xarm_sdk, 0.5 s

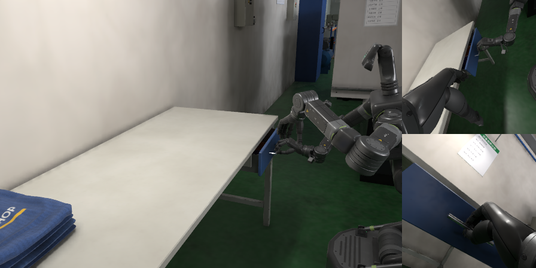R 575 -117 701, 88 -1 -47, 47 1 88, 0, tips 15 36 124, 20 51 124, 4 51 124, -12 52 122, -27 52 109. L 436 262 909, 0 0 -100, -58 82 0, 96, tips 15 12 123, 21 -106 124, 4 -106 126, -12 -107 122, -27 -103 103. Base. Camera 243 1595 1405, 39 -86 -33, -91 -41 -3
right.set_servo_cartesian([574.6, -116.8, 701.1, 117.9, 0.4, 89.9])
right.set_gripper_position(0)
right.move_thumb(14.9, 36.4, 124.2)
right.move_index(20.4, 51.1, 124.3)
right.move_middle(3.8, 51.0, 124.3)
right.move_ring(-11.8, 51.8, 121.5)
right.move_little(-27.5, 51.8, 108.7)
left.set_servo_cartesian([436.4, 262.2, 909.1, -180.0, 0.3, -144.9])
left.set_gripper_position(850)
left.move_thumb(14.9, 12.4, 122.9)
left.move_index(20.9, -105.6, 124.1)
left.move_middle(3.9, -106.1, 125.6)
left.move_ring(-12.4, -106.9, 121.8)
left.move_little(-27.5, -102.9, 102.8)
base.move(0.0, 0.0, 0.0)

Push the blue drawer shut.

right.set_servo_cartesian([583.1, -116.0, 703.0, 117.8, -0.2, 90.0])
right.move_thumb(16.2, 56.2, 117.1)
right.move_index(20.5, 47.2, 122.6)
right.move_middle(4.3, 49.7, 123.6)
right.move_ring(-11.8, 46.9, 118.6)
right.move_little(-28.2, 51.6, 108.6)
left.set_servo_cartesian([436.6, 262.2, 909.1, -179.9, 0.3, -144.9])
left.move_thumb(15.0, 12.4, 123.0)
left.move_index(20.9, -106.2, 123.6)
left.move_middle(4.0, -106.3, 125.5)
left.move_ring(-12.3, -106.3, 121.8)
left.move_little(-27.4, -103.0, 102.7)
base.move(0.1, -0.1, 0.0)
